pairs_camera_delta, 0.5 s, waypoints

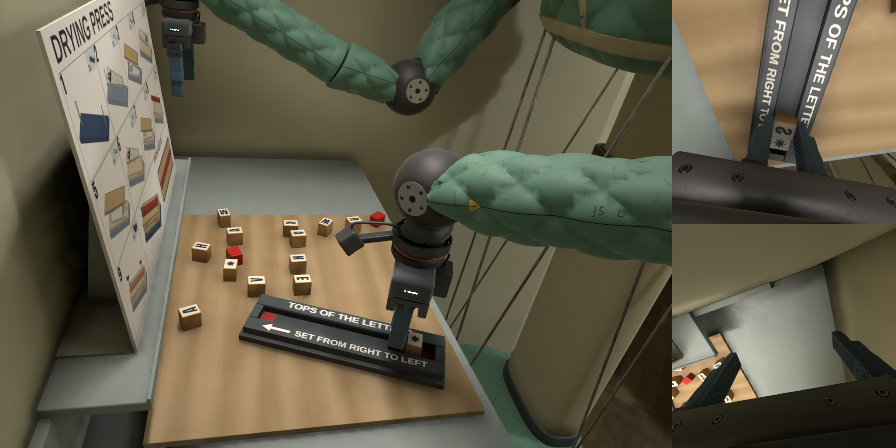R -305 -285 946, -11 85 51, -9 -52 85, 110. L 82 139 623, -12 85 51, 22 -48 85, 25. Camera 487, 11 -85 -51

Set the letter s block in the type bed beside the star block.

R: position x=+0 y=+0 z=+0 rotation rx=-0.1 ry=+0.0 rz=+0.0 | L: position x=+1 y=+7 z=+4 rotation rx=+0.1 ry=+0.0 rz=+0.0 grip=+16
